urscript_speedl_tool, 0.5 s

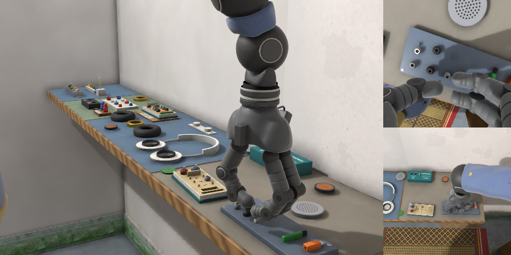R 104 326 690, 0 100 1, 69 1 -73, 11, tips 0 -17 159, 15 16 160, -15 16 160. Camera 361, 0 26 97, 100 0 0

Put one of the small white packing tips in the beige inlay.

speedl(in_tool([-0.002, -0.001, 0.038, 0.00, 0.00, 0.00]), a=5)
rq_move(236)
set_thumb([0.000, 0.000, 0.000])
set_index([0.000, 0.000, 0.000])
set_middle([0.000, 0.000, 0.000])
